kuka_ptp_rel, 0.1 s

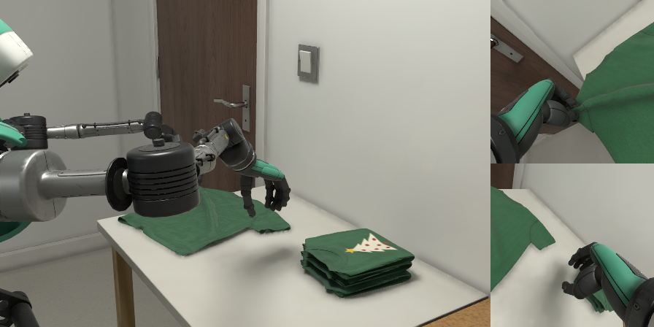R joints 113 49 -102 101 65 -55 52, 624 -153 122, 9 2 -100, 98 18 9, 38, tips 15 20 124, 21 73 126, 4 73 126, -13 74 122, -27 76 109. L joints 73 49 -61 82 48 -60 36, 681 283 33, 7 0 -100, -100 -4 -7, 0, tips 14 -37 125, 22 -52 126, 2 -51 126, -12 -47 122, -27 -49 110. Torso joints 184. Base. Camera -24 -1119 593, 51 81 -30, 85 -53 1

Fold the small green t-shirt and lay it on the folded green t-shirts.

R: PTP_REL {A1 -0.25, A2 -1.48, A3 -0.13, A4 -2.98, A5 1.06, A6 0.89, A7 -1.56}
L: PTP_REL {A1 -0.06, A2 0.00, A3 -0.01, A4 -0.03, A5 -0.01, A6 0.06, A7 0.00}
